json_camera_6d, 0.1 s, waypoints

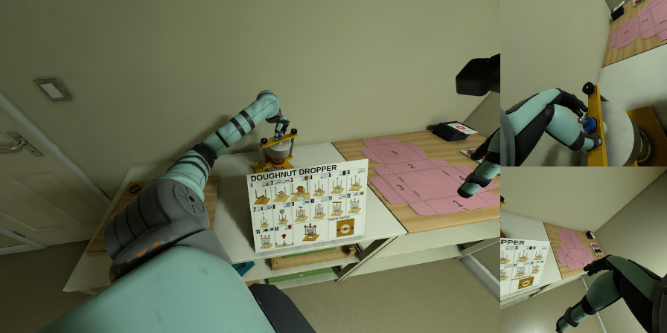R 306 6 225, 5 72 69, 79 -45 42, 81, tips 13 -10 103, 18 89 104, 3 90 105. L 132 -139 734, 5 71 70, -56 60 -57, 45, tips 13 -11 104, 18 -68 105, 4 -68 105. Base. Head 52 41. Camera 654, -4 -72 -69
{"right": {"position": [0.306, 0.006, 0.225], "rotation": [-0.612, -0.524, 0.592, 0.789, -0.448, 0.419], "gripper": 0.081, "thumb": [0.013, -0.010, 0.103], "index": [0.018, 0.089, 0.104], "middle": [0.003, 0.090, 0.105]}, "left": {"position": [0.132, -0.139, 0.734], "rotation": [0.826, 0.367, -0.428, -0.562, 0.602, -0.567], "gripper": 0.045, "thumb": [0.013, -0.011, 0.104], "index": [0.018, -0.068, 0.105], "middle": [0.004, -0.068, 0.105]}, "base": [0.000, 0.000, 0.000], "head": [0.910, 0.723]}

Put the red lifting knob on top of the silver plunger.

{"right": {"position": [0.305, 0.006, 0.225], "rotation": [-0.614, -0.523, 0.591, 0.788, -0.446, 0.424], "gripper": 0.081, "thumb": [0.013, -0.010, 0.103], "index": [0.018, 0.089, 0.104], "middle": [0.003, 0.090, 0.105]}, "left": {"position": [0.130, -0.155, 0.718], "rotation": [0.826, 0.368, -0.428, -0.562, 0.603, -0.567], "gripper": 0.044, "thumb": [0.013, -0.011, 0.104], "index": [0.018, -0.068, 0.105], "middle": [0.004, -0.067, 0.105]}, "base": [0.000, 0.000, 0.000], "head": [0.901, 0.719]}
